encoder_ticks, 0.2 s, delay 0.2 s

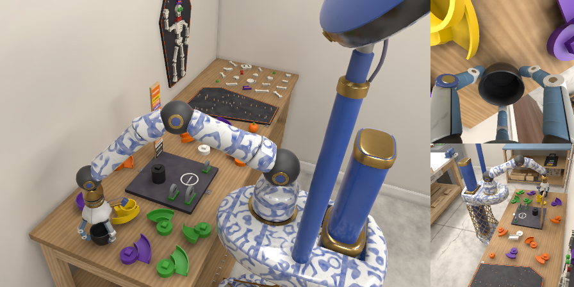R joints -12 61 20 74 -23 49 -68, 579 230 32, 0 0 -100, -28 96 0, 70, tips 0 -43 147, 36 21 147, -38 22 147. Torso joints 576. Base. Camera -30 819 999, 28 -75 -59, -93 -38 5
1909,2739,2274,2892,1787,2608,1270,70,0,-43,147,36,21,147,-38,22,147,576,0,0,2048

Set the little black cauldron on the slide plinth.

1927,2674,2289,2919,1800,2647,1260,52,0,-30,144,17,10,141,-19,10,141,576,0,0,2048
